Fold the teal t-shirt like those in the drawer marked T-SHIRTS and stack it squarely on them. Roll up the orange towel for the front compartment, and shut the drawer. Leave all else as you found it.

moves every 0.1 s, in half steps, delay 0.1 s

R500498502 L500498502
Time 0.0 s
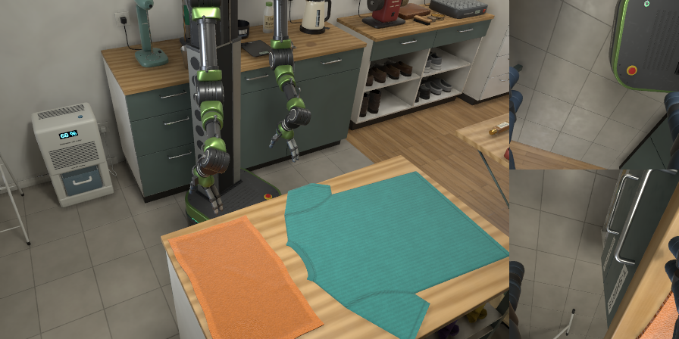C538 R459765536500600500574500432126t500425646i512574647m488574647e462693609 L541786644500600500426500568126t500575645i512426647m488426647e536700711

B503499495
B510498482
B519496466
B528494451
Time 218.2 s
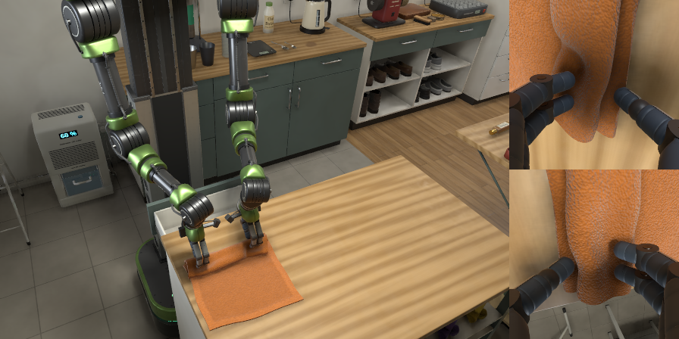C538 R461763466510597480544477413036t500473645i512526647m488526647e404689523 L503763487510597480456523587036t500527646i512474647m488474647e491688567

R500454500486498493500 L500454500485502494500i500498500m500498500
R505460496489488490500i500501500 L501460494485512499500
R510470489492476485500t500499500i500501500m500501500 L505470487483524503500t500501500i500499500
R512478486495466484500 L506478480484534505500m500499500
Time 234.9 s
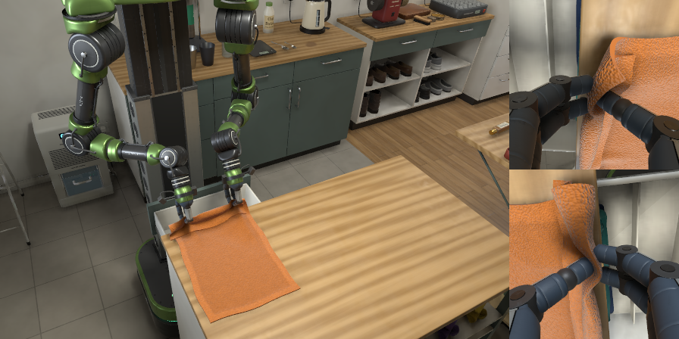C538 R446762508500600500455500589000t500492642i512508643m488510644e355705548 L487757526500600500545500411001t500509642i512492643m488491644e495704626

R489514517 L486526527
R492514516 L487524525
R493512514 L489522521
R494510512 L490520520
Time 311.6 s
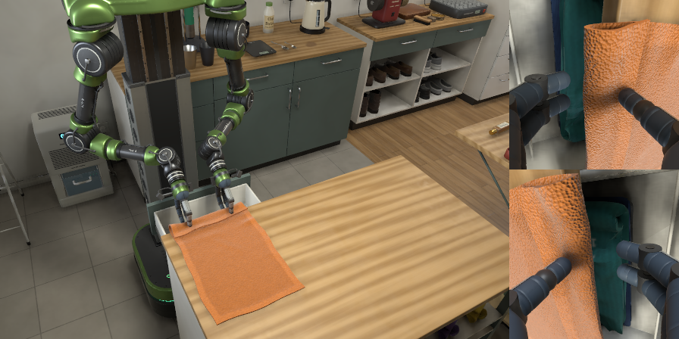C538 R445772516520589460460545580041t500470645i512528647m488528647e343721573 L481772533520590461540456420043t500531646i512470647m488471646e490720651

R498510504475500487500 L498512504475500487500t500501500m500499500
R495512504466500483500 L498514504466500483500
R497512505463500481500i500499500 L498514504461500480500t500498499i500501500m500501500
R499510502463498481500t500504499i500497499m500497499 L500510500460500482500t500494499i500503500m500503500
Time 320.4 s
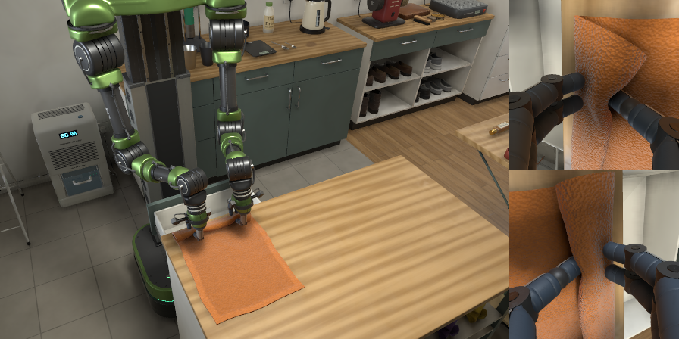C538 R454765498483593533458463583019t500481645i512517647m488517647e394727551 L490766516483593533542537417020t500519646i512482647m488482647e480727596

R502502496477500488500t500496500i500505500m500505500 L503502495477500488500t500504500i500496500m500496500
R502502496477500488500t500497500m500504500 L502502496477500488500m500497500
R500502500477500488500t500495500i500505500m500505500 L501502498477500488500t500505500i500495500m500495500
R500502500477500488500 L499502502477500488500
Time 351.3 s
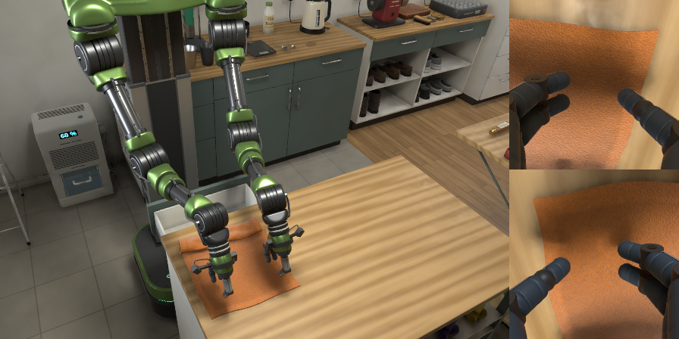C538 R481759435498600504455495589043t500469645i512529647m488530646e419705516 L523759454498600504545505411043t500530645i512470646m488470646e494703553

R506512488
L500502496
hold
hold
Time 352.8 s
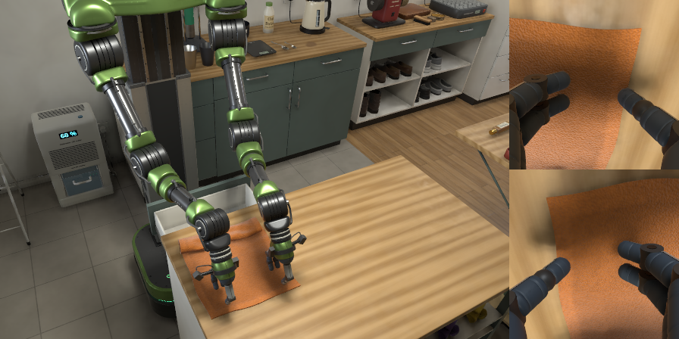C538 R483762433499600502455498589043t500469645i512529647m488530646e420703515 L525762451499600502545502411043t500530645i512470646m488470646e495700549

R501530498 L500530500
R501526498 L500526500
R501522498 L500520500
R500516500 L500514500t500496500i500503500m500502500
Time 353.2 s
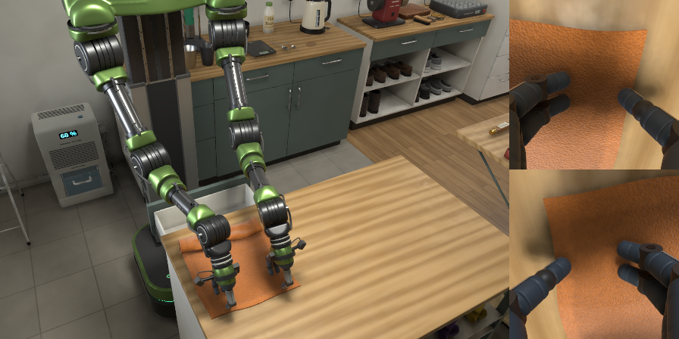C538 R483768432499600502455498589042t500470645i512529647m488529646e421702514 L525768450499600502545502411043t500530645i512470646m488471646e495699548

R500510500 L499508502t500500501i500499500m500500501
Lt500497500i500502500m500503500
Rt500502500i500498500m500498500 Lt500499500i500499500m500501500
Rt500503500 L499500502t500496499i500503500m500503499
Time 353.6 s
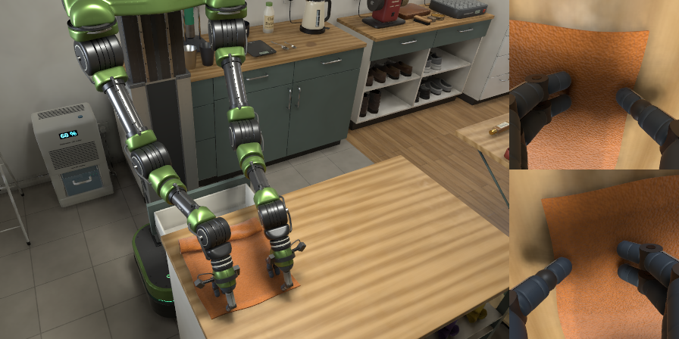C538 R484769432499600502455498589041t500471645i512529647m488529646e422701513 L525769450499600502545502411039t500529646i512471646m488472647e496698548

Rt500506499i500495499m500495499 Lt500493498i500505499m500505499
Rt500508498i500493499m500493499 Lt500491498i500507499m500507499
Rt500508498i500493499m500493499 Lt500492498i500506499m500506499
R496500503502500501500t500506499i500494499m500494499 Lt500494499i500506499m500505499
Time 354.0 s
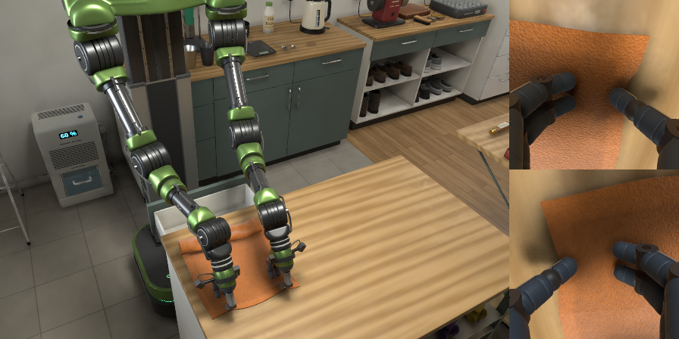C538 R484769431499600502455498589030t500477644i512524646m488524646e422701513 L525769450499600502545502411027t500521644i512476646m488477646e496698548

Rt500505499i500495499m500495499 L501498503502500501500t500495499i500505499m500505499
Ri500495499m500495499 Li500505499m500504499
Rt500503500m500496500 Lt500497500i500504500m500504500
R499498502t500503500i500496500m500496500 Lt500497500i500503500m500503500
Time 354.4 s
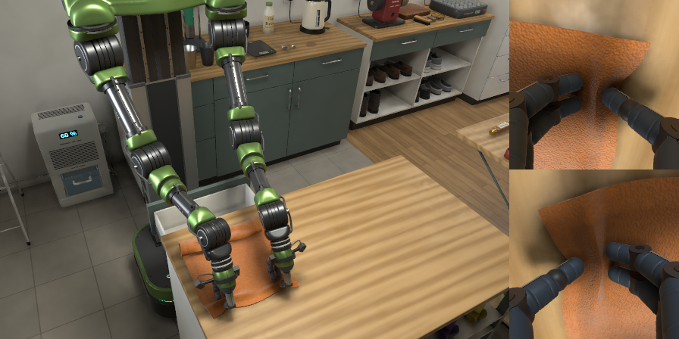C538 R483770431499600503455497589019t500483643i512518645m488519645e422701513 L525770450499600503545503411016t500516643i512482645m488482645e496697547

Rt500503500 Lt500497500i500503500m500503500
R499498502502500501500t500503500i500497500m500496500 Lt500497500i500503500m500503500
Rt500503500i500497500 Lt500497500i500503500m500503500
Rt500503500i500497500m500496500 L499498502502500501500i500503500m500503500
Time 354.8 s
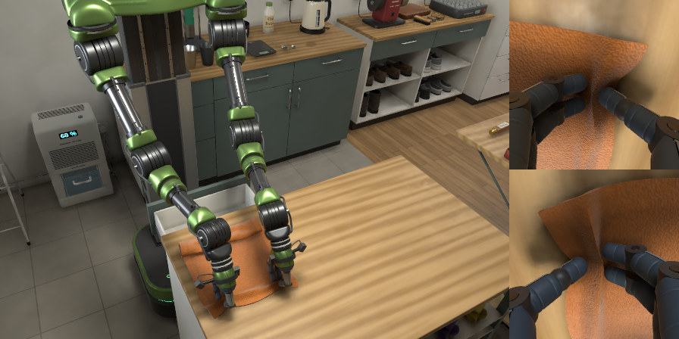C538 R483770431498600503455496589013t500486643i512515645m488516645e422701512 L526769450499600503545503411010t500512643i512485645m488486645e496697547

Rt500503499i500496499m500496499 Lt500497500i500503500m500503500
Rt500503499m500496499 Li500503500m500503500
Ri500496499 L498498504t500497499m500503499
R499498502502500501500t500502500 Lt500497499i500503499m500503499
Rt500502500m500498500 Lt500497499m500503499
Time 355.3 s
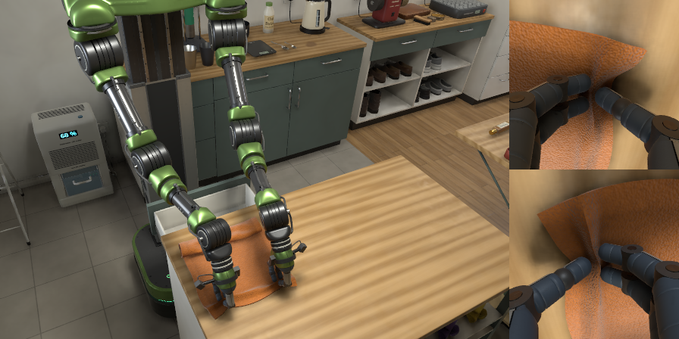C538 R483770431498600504455496589006t500489642i512512645m488512645e422700512 L526769450498600503545504411003t500510643i512489645m488489645e496696546

Rm500498500 Li500502500
Rt500502500i500498500m500498500 L499496502
R499494502i500498500m500498500 L498492504i500502500
R498488504t500502500i500497500m500498500 L498488504t500497499
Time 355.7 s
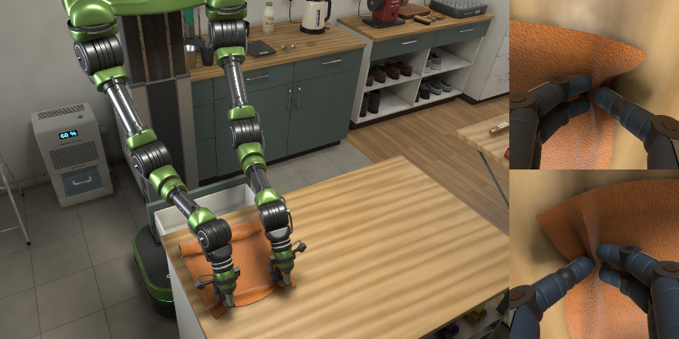C538 R483770431498600505455495589003t500490643i512511644m488511645e423700511 L525770450498600503545504411002t500509643i512489645m488490645e496697546

R498482504t500503499m500497499 L498482504
R498476504 L498474504i500502499
R498468504i500497499m500497499 L497468505m500503500
R497464505 L497464505
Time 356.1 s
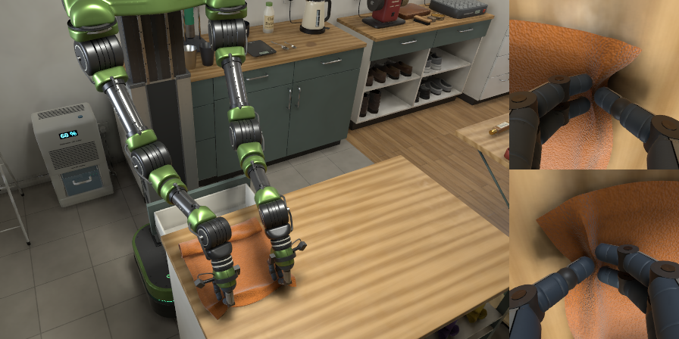C538 R483767431498600505455495589001t500491643i512510645m488510645e422700512 L525767450498600503545504411002t500509643i512490645m488490645e496697547

R498470504 L497472505502500501500
Lt500496499i500503499m500503499
hold
Lm500503499
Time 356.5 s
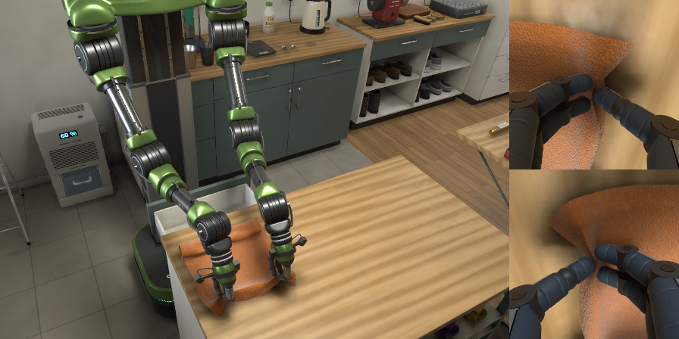C538 R483763432498600504455495589001t500491643i512509645m488509645e422701513 L525763450498600504545504411002t500509643i512490645m488490645e496698548

hold
R498498504 Lm500504499
hold
R499486502498500499500 L498484504498500499500
R500460500496500498500 L498460504496500498500t500496498
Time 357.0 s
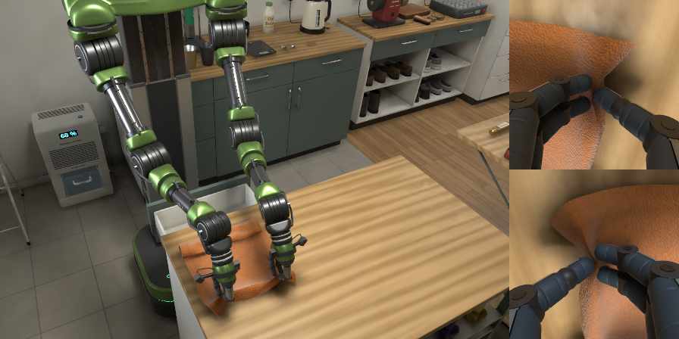C538 R483763432498600505455495589001t500491643i512509645m488509645e422701513 L525763450498600504545505411002t500509643i512490645m488490646e496698548

R501438498495500497500 L498438504495500497500i500504499
R501424498495500497500 L499424502495500497500
R501420498495500497500 L499420502493500496500
R502420496495500497500 L501420503
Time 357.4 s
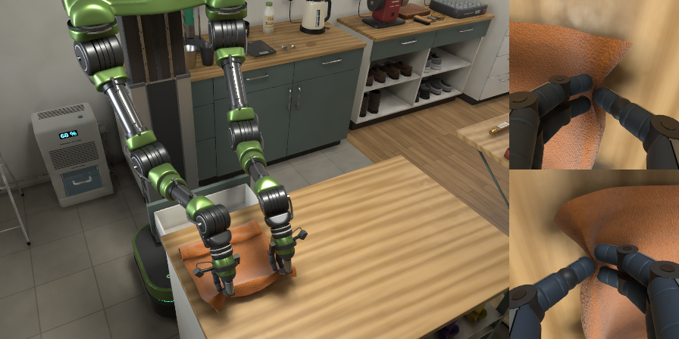C538 R484755431499600502455498589001t500491643i512509645m488509645e421702513 L525755451499600502545502411002t500509643i512490645m488490646e495700549

R503420495493500496500 L500420504495500497500
R503418495493500496500 L498418504495500497500
R503416495493500496500 L498418504493500496500
R503414495493500496500 L499416502493500496500
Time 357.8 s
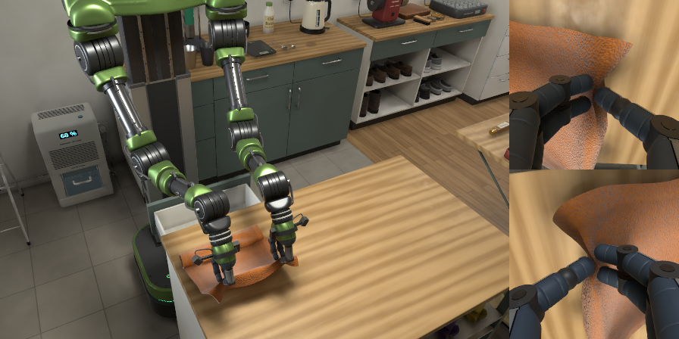C538 R484742430501600498455502589000t500491643i512509645m488509645e421702513 L525741451501600498545498411002t500509643i512490645m488490646e495701550

R503414495493500496500 L500414500491500495500
R503414495491500495500 L502412496491500495500
R504412493491500495500 L503412495491500495500
R504410493491500495500 L504410493491500495500
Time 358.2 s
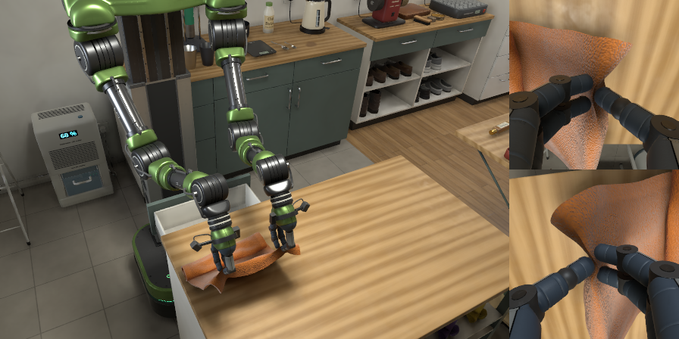C538 R485728429503600494455507589000t500491643i512509645m488509645e423700512 L525727450503600493545493411001t500509643i512490645m488491646e495700549

R505410491491500495500 L505410491491500495500
R505412491490500497500 L505410489491500495500
R505412491490500497500 L507412490491500495500
R505412491491500495500 L507412490491500495500
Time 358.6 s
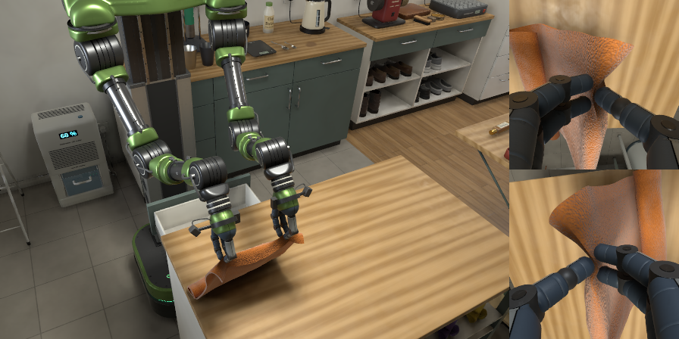C538 R486713427506599489455513588000t500491643i512509645m488509645e425697510 L526713448506599488544487411001t500509643i512490645m488491646e495697546

R505414491491500495500 L507414490491500495500
R505416491491500495500 L505416489491500495500
R505420491491500495500 L505420491491500495500
R505422491493500496500 L505422491491500495500
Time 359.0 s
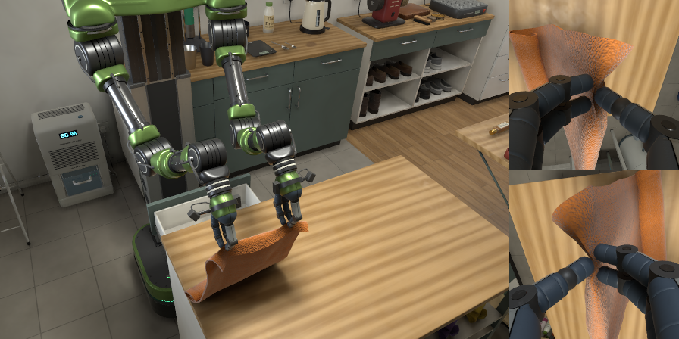C538 R487699425508598484455518588000t500491643i512509645m488509645e427692507 L528699446508598483544481412001t500509643i512490645m488491646e496692543

R505426491493500496500 L504426493493500496500
R505426491491500495500 L505426491493500496500
R505428491491500495500 L504428493493500496500
R504428493491500495500 L504428493491500495500
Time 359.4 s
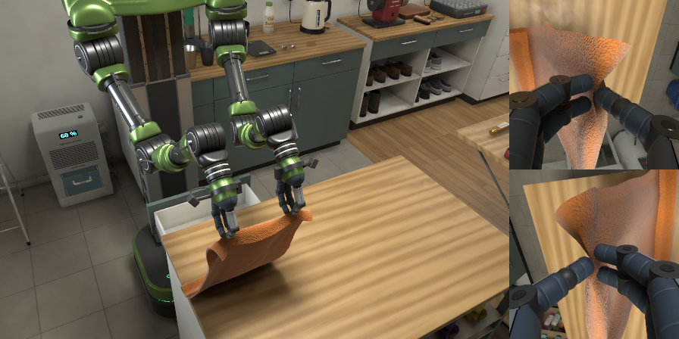C538 R488687423510597479456523587000t500491643i512509645m488509645e430687504 L529686444510597479543476413001t500509644i512490645m488491646e497687539

R504430493493500496500 L504430493491500495500
R504432493493500496500 L505430491491500495500
R505434491493500496500 L505434491493500496500
R505434491491500495500 L505434491493500496500
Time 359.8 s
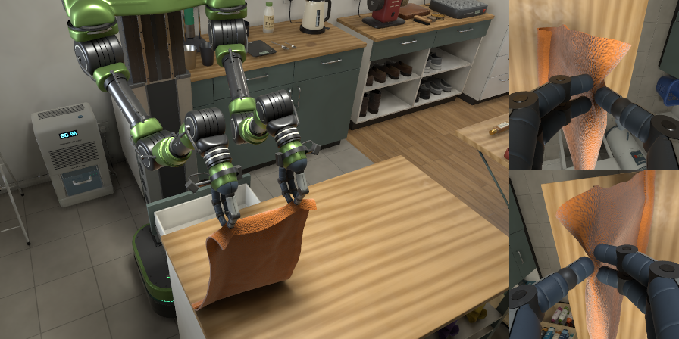C538 R489675421513596475457528586000t500491643i512509645m488509645e432682502 L530675442513596474543471414001t500509644i512491645m488491645e498682536

R505436491491500495500 L504436493493500496500
R504436493491500495500 L504436493491500495500
R504438493493500496500 L504440493491500495500
R504440493493500496500 L504440493491500495500
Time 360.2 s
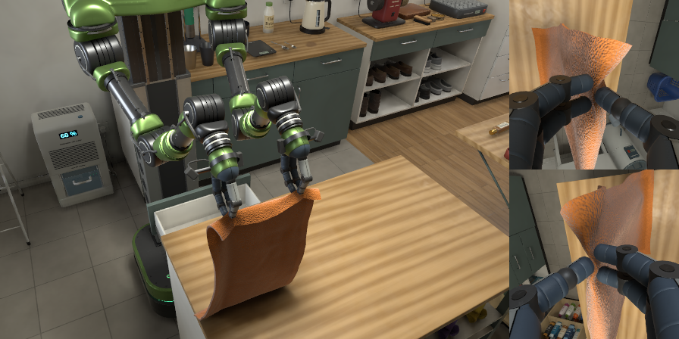C538 R490665419515594470457533584000t500491643i512509645m488509645e434677500 L531664440515594470542467416001t500509644i512491645m488491645e499676533

R504452493493500496500 L503452495
R502470496 L502468496
L500486500498500499500
hold
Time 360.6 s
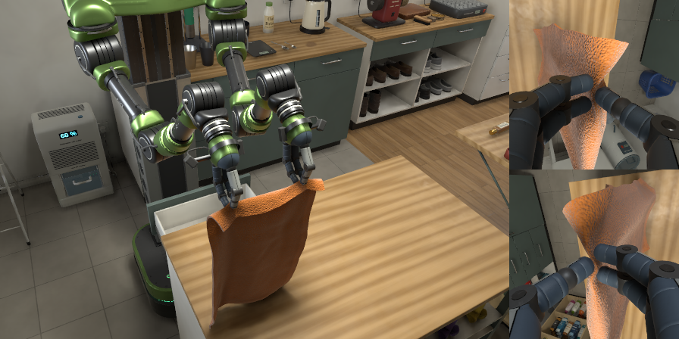C538 R491657418517593467458537583000t500491643i512509645m488509645e435672498 L531656439517593467542463417001t500509644i512491645m488491645e499672531

hold
hold
hold
hold
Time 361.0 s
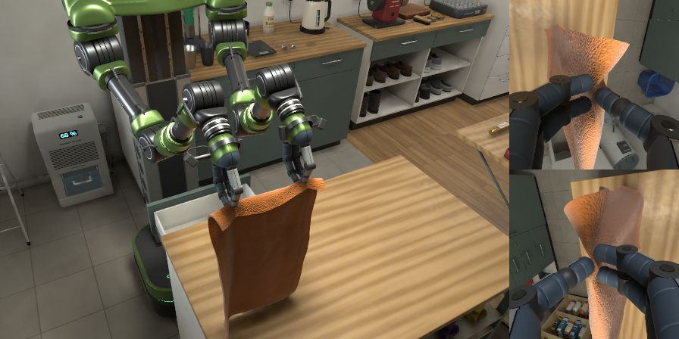C538 R491656418517593467458537583000t500491643i512509645m488509645e435672498 L531656439517593466541462417001t500509644i512491645m488491645e499672531

R496498503
hold
hold
hold
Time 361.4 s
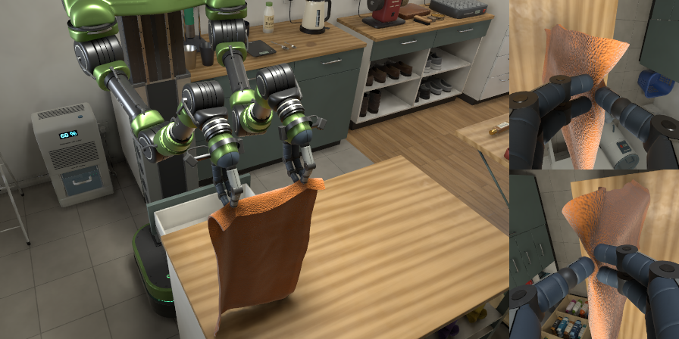C538 R491656418517593467458537583000t500491643i512509645m488509645e435672498 L531656439517593466541462417001t500509644i512491645m488491645e499672531

hold
hold
hold
hold
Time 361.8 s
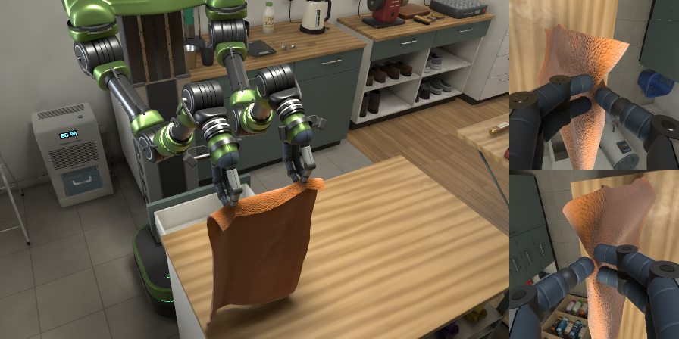C538 R490656418517593467458537583000t500491643i512509645m488509645e435672498 L531656439517593466541462417001t500509644i512491645m488491645e499672531

hold
hold
hold
hold
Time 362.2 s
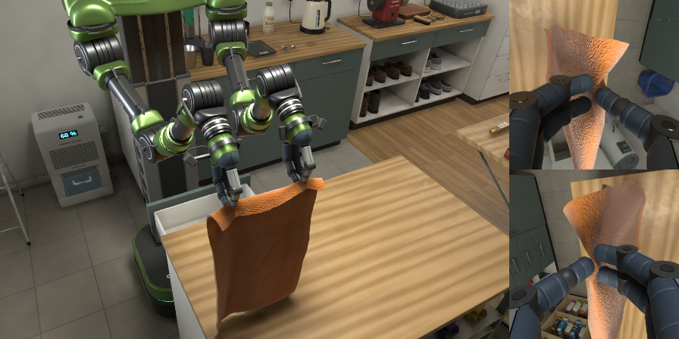C538 R490656418517593467458537583000t500491643i512509645m488509645e435672498 L531656439517593466541462417001t500509644i512491645m488491645e499672531

hold
hold
hold
hold
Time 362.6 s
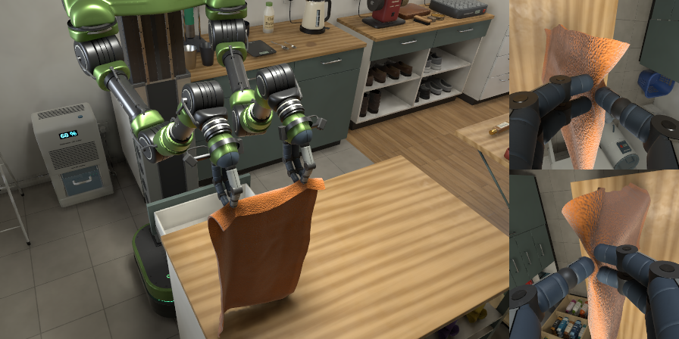C538 R490656418517593467458537583000t500491643i512509645m488509645e435672498 L531656439517593466541462417001t500509644i512491645m488491645e499672531

hold
hold
hold
hold
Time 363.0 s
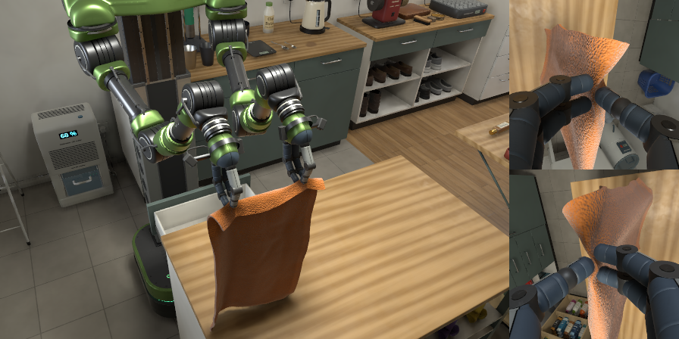C538 R490656418517593467458537583000t500491643i512509645m488509645e435672498 L531656439517593466541462417001t500509644i512491645m488491645e499672531

hold
hold
hold
hold
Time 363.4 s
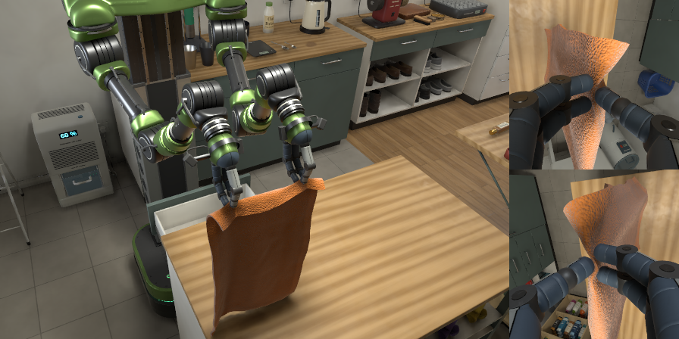C538 R490656418517593467458537583000t500491643i512509645m488509645e435672498 L531656439517593466541462417001t500509644i512491645m488491645e499672531

hold
hold
hold
hold
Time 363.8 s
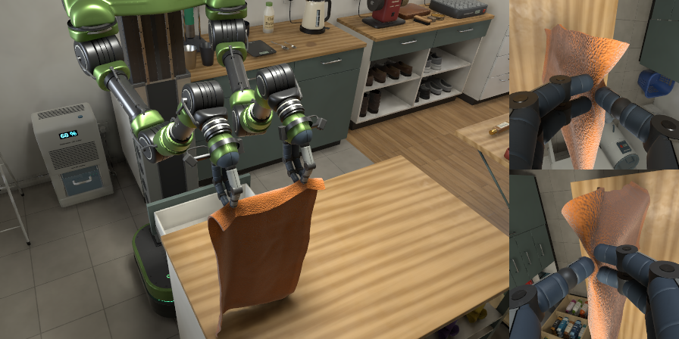C538 R490656418517593467458537583000t500491643i512509645m488509645e435672498 L531656439517593466541462417001t500509644i512491645m488491645e499672531

hold
hold
hold
R510498480 L510500480498500499500
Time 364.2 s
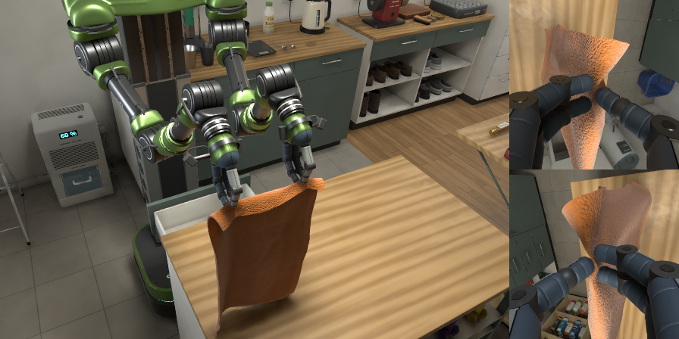C538 R490656418517593467458537583000t500491643i512509645m488509645e435672498 L531656439517593466541462417001t500509644i512491645m488491645e499672531

R521500459498500499500 L522500457
R527502447496500498500 L528504445496500498500
R526506448 L526506448496500498500
R520508461495500497500 L519508463495500497500
